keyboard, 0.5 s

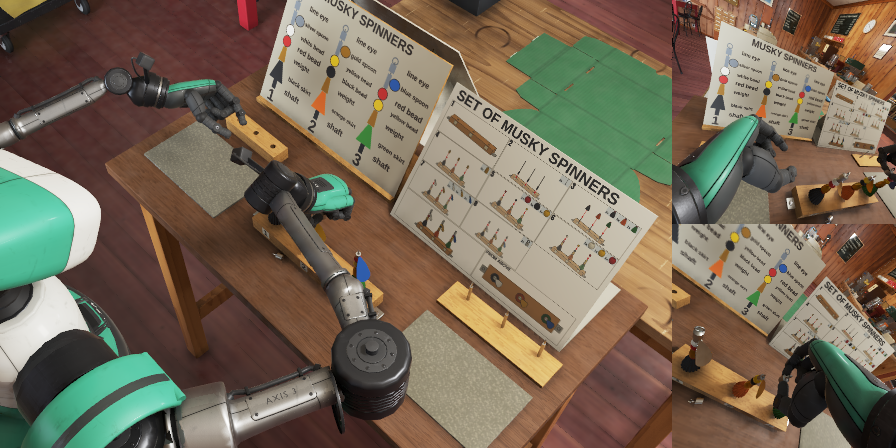R -12 1017 781, 6 100 2, 73 -6 68, 1, tips 18 35 106, 19 57 108, 7 45 63, -10 42 56, -22 42 51. L -189 1004 993, 68 50 -54, -62 0 -78, 14, tips 15 -27 124, 15 -68 126, 6 -43 74, -10 -40 66, -21 -39 60. Base. Camera 1181, 0 80 60, 100 -1 0

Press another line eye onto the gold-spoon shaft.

R> a6 w8 q1 x1 L> x1
